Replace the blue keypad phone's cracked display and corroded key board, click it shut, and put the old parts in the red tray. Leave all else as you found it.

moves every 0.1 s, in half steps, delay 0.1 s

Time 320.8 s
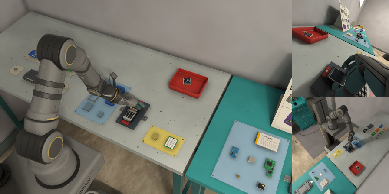C550 R473734435521591535588498452029t513511590i513568592m505537562e429622397

R500484500
R502476499
R502472499
R502472499
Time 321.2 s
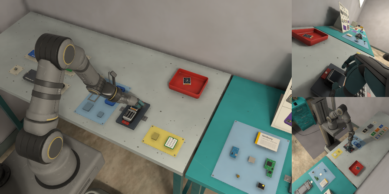C550 R473731435521591535588498452028t513511590i513567591m505537562e429620395

R502478499
hold
hold
hold
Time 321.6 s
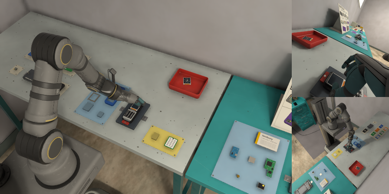C550 R473728435521591535588498452028t513511590i513567591m505537562e428618393

R489492506498500501500t500498500i500502500
R474484510497500503500
R450476522493500504500
R429470528488500508500t500499500
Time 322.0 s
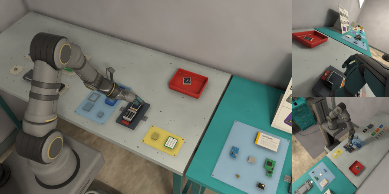C550 R470726436520592534588498452031t513510591i513569591m505537562e427617392

R409472537480500510500
R396478541477502514500
R388490545473502515500
R387502546473502515500
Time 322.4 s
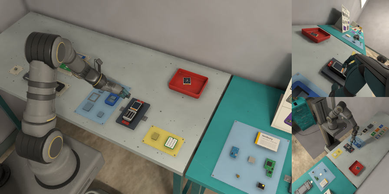C550 R453722443514596522587498451031t513509591i513569591m505537562e424618394

R387516546471500515500
R390528543474500517500
R399540540477502514500
R413548536481502512500
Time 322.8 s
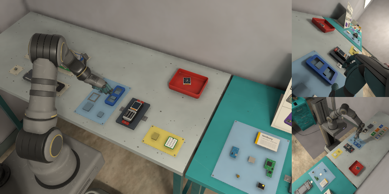C550 R433727450506600506587498451031t513509591i513569591m505537562e421626403

R433546527486500509500
R453538519492500507500
R476522510
hold
